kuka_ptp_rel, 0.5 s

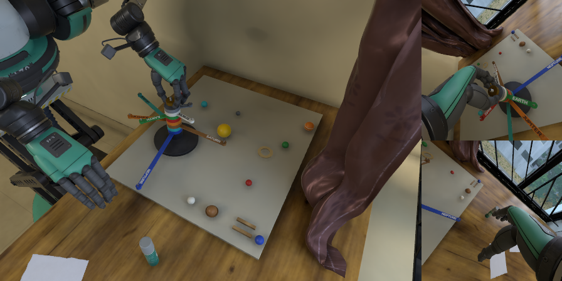R joints 54 37 -37 132 35 -109 54, 461 -119 172, 0 0 -100, 100 0 0, 96, tips 15 -12 123, 21 106 124, 4 106 125, -13 107 122, -28 104 102. L joints 127 67 -113 137 62 -75 79, 448 182 167, -1 1 -100, -100 -8 1, 22, tips 15 -29 124, 24 -65 126, 6 -66 125, -10 -41 63, -21 -39 57. Torso joints 191. Base. Camera 835 -269 641, -34 58 -74, 87 50 0

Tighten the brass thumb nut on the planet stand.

R: PTP_REL {A1 0.20, A2 0.06, A3 0.02, A4 0.14, A5 0.17, A6 -0.14, A7 0.12}
L: PTP_REL {A1 -0.35, A2 7.88, A3 -0.62, A4 -9.63, A5 31.38, A6 20.66, A7 -70.25}
L: GRIP(6.6)
L: SET_thumb({thumb_x 0.7, thumb_y -4.0, thumb_z -1.7})
L: SET_index({index_x -0.9, index_y 2.8, index_z -0.9})
L: SET_middle({middle_x -0.1, middle_y 2.5, middle_z -0.7})
L: SET_ring({ring_x -0.4, ring_y -0.3, ring_z -4.1})
L: SET_little({little_x -0.2, little_y -0.1, little_z -2.5})
